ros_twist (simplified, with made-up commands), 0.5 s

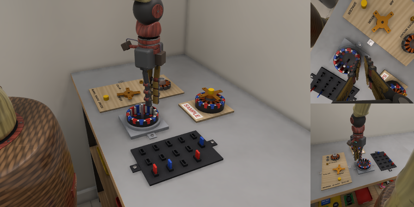R 430 234 60, 0 0 -100, 59 81 0, 14. Camera 335 -479 471, 13 85 -51, 99 -16 -1

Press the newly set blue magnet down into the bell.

twist: {linear: {x: 0.003, y: -0.001, z: 0.027}, angular: {x: 0.00, y: 0.01, z: -0.01}}
gripper: {position: 0.014}
